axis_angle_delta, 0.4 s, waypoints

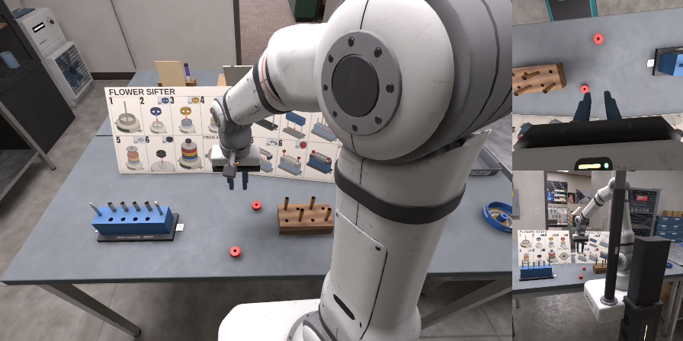R 425 166 176, 0 1 -100, 5 100 1, 23. Base. Camera 3 145 684, 68 -4 -73, -6 -100 0

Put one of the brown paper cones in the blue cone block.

position: -0.1 -11.7 -0.9; rotation: -0.95 -0.30 0.01 0.5; gripper: 2.4
base: 0.0 0.0 0.0
